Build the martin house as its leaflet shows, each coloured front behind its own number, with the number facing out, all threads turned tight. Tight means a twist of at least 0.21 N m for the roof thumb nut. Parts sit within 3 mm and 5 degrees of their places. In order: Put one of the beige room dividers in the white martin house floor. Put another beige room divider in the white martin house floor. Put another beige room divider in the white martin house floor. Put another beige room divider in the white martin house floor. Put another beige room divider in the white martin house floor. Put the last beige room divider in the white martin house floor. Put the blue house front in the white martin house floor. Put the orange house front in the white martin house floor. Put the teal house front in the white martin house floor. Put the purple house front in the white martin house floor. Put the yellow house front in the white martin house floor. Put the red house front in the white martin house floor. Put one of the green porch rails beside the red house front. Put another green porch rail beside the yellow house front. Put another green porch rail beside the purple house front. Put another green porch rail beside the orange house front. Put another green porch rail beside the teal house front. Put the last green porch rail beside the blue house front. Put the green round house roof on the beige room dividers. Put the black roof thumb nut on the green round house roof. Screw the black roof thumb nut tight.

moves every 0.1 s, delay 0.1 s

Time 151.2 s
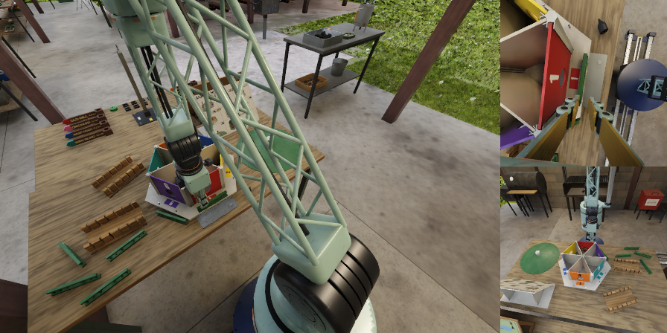C548 R444681361497600504561505421023e456480351

R459496461
R457497462498498500500
R455497463498498499500
R454497464499498499500
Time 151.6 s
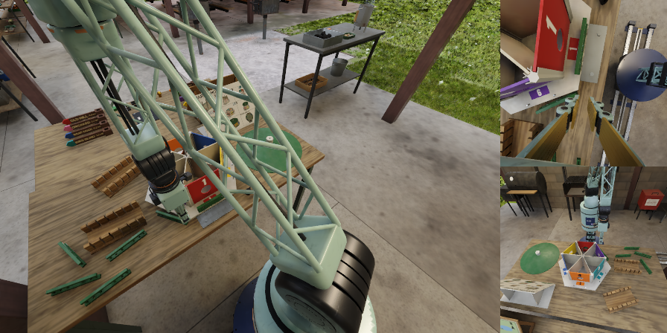C548 R428682343497600502563503422022e443480335

R454497465500498499500
R454499464500498499500
R455502463
R458506461499499500500
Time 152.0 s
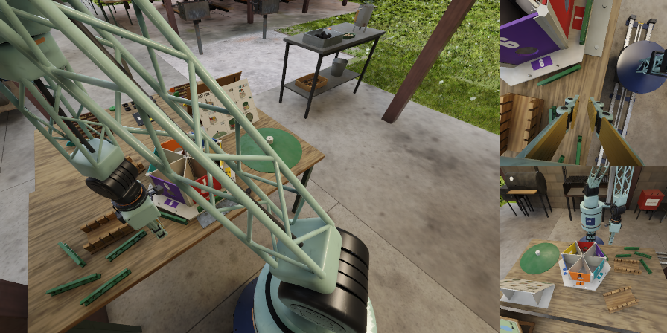C548 R408681327500600502565502424022e432481318

R459506461499498501500
R458506461498498501500
R459507462498498501500
R458508462
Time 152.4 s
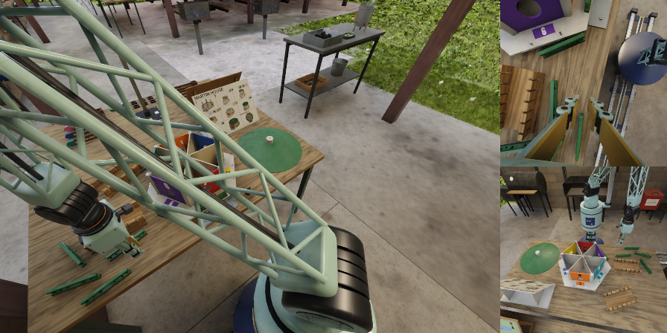C548 R390684311501600502567501425023e422485303

R459507462498499502500
R461508463498498502500
R465510467
R472511473
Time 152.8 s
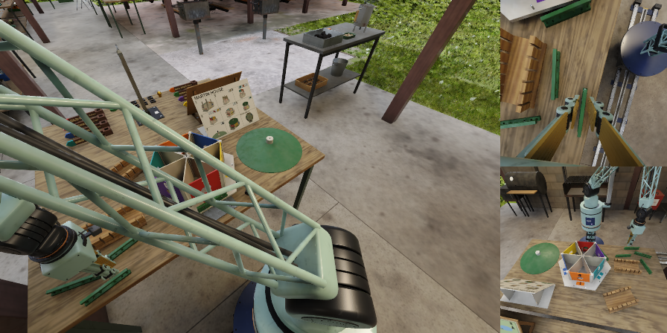C548 R371687293501600502568500427022e412492287

R481511481
R488509489
R494507495
R498504498
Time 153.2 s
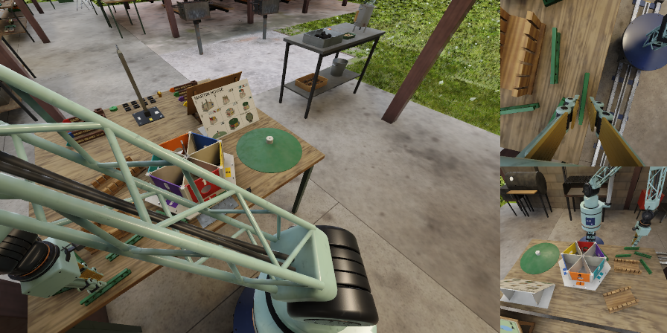C548 R365691287500600501568501427022e408496283

hold
R500500500
hold
hold
